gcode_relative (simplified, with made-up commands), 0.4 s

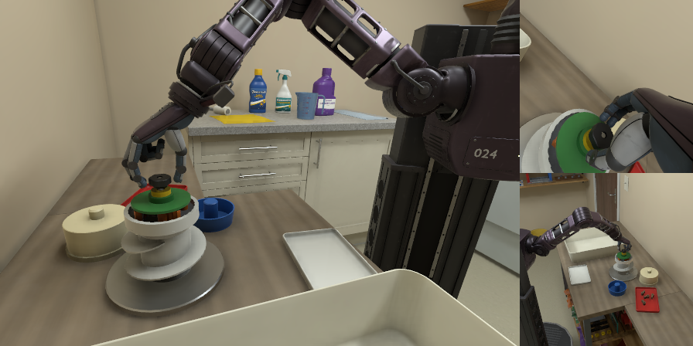R 314 -586 982, 0 0 -100, 52 -85 0, 40, tips 13 13 105, 20 65 105, 5 66 106, -8 34 55, -18 33 49. Base. Camera 680 -365 1139, -93 -16 -34, -18 98 4

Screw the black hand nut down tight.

G91 G1 X-1.5 Y-0.8 Z0.3 A0.0 B0.2 C31.3 S39.5
